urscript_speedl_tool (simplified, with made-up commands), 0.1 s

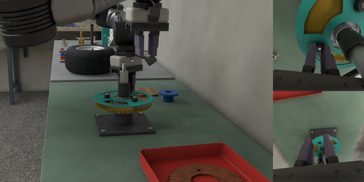R 27 147 908, 0 100 0, -96 0 -30, 23. L -23 307 1157, 5 100 -5, -75 0 -66, 14. Base. Camera 418, 1 27 96, 100 -3 0

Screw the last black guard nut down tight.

right: speedl(in_tool([0.000, 0.000, 0.000, 0.00, 0.00, 0.00]), a=5)
right: rq_move(194)
left: speedl(in_tool([0.000, 0.000, 0.000, -0.01, 0.00, 0.16]), a=5)
left: rq_move(236)
set_base([0.000, 0.000, 0.00])
